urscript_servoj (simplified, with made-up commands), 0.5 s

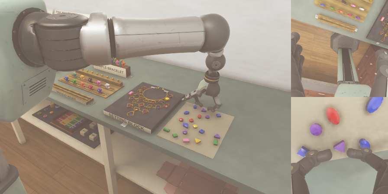R joints 90 60 -115 66 -66 12 29, 548 -532 17, 2 5 -100, 34 94 6, 23, tips 0 -21 129, 23 103 129, 0 19 131, -23 102 129. L joints 152 5 -140 73 -85 69 -139, 542 142 495, 0 0 -100, 0 -100 0, 126, tips 0 76 145, 23 -74 147, 0 -74 147, -23 -74 147. Torso joints 728. Base. Camera -313 -558 589, 80 29 -53, 33 -94 -1
right: servoj([1.5776, 1.0412, -2.0009, 1.1590, -1.1444, 0.2173, 0.5049])
right: rq_move(209)
right: set_thumb([0.000, -0.021, 0.129])
right: set_index([0.023, 0.103, 0.129])
right: set_middle([0.000, 0.019, 0.131])
right: set_ring([-0.023, 0.102, 0.129])
left: servoj([2.6527, 0.0836, -2.4419, 1.2659, -1.4766, 1.2011, -2.4257])
left: rq_move(0)
left: set_thumb([0.000, 0.076, 0.145])
left: set_index([0.023, -0.074, 0.147])
left: set_middle([0.000, -0.074, 0.147])
left: set_ring([-0.023, -0.074, 0.147])
set_torso([0.728])
set_base([0.000, 0.000, 0.0000])

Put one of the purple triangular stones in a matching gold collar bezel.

right: servoj([1.5566, 1.0349, -1.9982, 1.1521, -1.1264, 0.2156, 0.5075])
right: set_thumb([0.000, -0.022, 0.129])
